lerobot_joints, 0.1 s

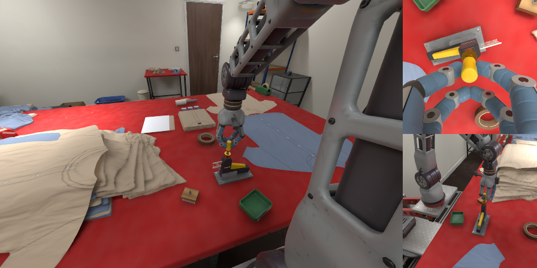R joints 8 7 119 0 54 -83, 718 -63 192, 0 -1 -100, 26 97 -1, 10, tips 18 -13 145, 18 13 146, -18 5 145, -18 -5 145. Torso joints 336. Base. Camera 321 165 527, 80 -23 -55, -28 -96 0
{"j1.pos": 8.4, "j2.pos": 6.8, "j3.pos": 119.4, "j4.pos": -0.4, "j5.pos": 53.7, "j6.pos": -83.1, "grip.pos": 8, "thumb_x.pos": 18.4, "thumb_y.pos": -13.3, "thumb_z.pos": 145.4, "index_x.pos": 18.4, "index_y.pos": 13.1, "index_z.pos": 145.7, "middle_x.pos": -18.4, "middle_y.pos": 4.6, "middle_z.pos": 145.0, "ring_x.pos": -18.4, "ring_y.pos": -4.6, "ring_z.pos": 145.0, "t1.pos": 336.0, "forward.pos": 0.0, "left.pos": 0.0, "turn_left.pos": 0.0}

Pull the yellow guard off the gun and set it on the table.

{"j1.pos": 8.4, "j2.pos": 5.2, "j3.pos": 117.3, "j4.pos": -0.4, "j5.pos": 57.5, "j6.pos": -83.1, "grip.pos": 0, "thumb_x.pos": 18.4, "thumb_y.pos": 16.3, "thumb_z.pos": 127.7, "index_x.pos": 18.4, "index_y.pos": -28.5, "index_z.pos": 116.9, "middle_x.pos": -18.4, "middle_y.pos": -34.4, "middle_z.pos": 113.8, "ring_x.pos": -18.4, "ring_y.pos": 34.4, "ring_z.pos": 113.8, "t1.pos": 336.0, "forward.pos": 0.0, "left.pos": 0.0, "turn_left.pos": 0.0}
